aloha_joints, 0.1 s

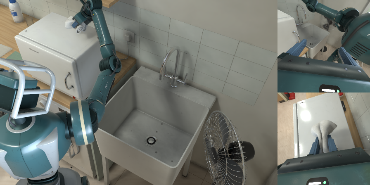R joints 95 31 -40 53 -102 96 -25, 645 -253 778, 47 47 -75, 71 -70 0, 26. L joints 47 33 -15 121 -59 86 -30, 319 70 709, -27 -91 -32, -95 30 -5, 110. Torso joints 472. Camera -669 -254 1613, 66 -18 -73, -24 -97 2
[0.827, 0.572, -0.268, 2.112, -1.032, 1.496, -0.518, 1.00, 1.666, 0.538, -0.706, 0.924, -1.778, 1.677, -0.433, 0.23, 0.472]

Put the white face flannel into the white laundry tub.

[0.827, 0.572, -0.268, 2.112, -1.032, 1.495, -0.518, 1.00, 1.667, 0.536, -0.705, 0.919, -1.776, 1.679, -0.433, 0.14, 0.472]
